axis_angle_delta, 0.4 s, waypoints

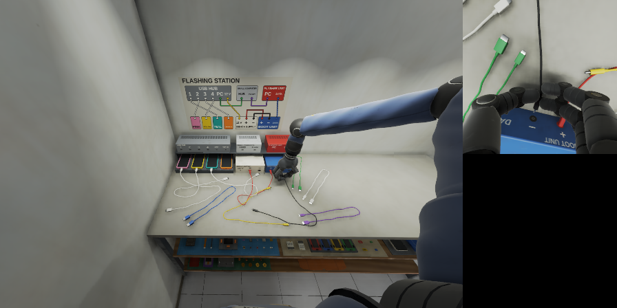R 718 -429 32, 3 -1 -100, -5 100 -1, 0, tips 0 -12 158, 15 12 157, -15 10 160. Base. Camera 141 -21 759, 75 -11 -65, -15 -99 0

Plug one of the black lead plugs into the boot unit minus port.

position: 0.8 0.0 -0.2; rotation: -0.09 -0.66 0.75 3.0; gripper: 0.0; thumb: 0.0 0.6 -0.6; index: 0.0 -0.1 0.0; middle: 0.0 -0.9 -0.4
base: 0.0 0.0 0.0
